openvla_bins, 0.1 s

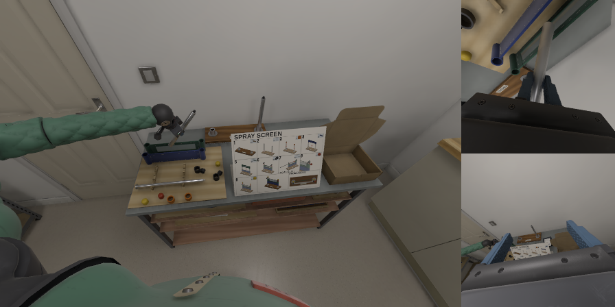R 597 -250 199, -29 -47 83, 96 -11 27, 110. L -267 -114 898, 5 20 98, -66 -73 18, 22. Base. Head 8 48. Camera 1600, 0 -66 -75

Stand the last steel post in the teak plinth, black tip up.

128 128 128 128 128 128 255 136 118 132 134 133 116 0 128 128 128 128 128
